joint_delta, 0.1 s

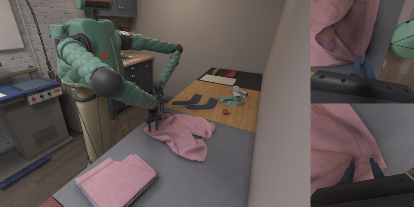R joints 85 24 -127 117 -115 58 -44, 527 -15 18, 0 0 -100, -55 -84 0, 44. L joints 73 60 -121 135 -149 56 4, 465 218 38, 26 -17 -95, -97 0 -26, 11. Torso joints 840. Base. Camera 1043 -835 709, -46 76 -45, 85 52 0

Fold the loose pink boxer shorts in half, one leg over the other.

R496499499496497499500500 L500500500500500500500494 B500500500
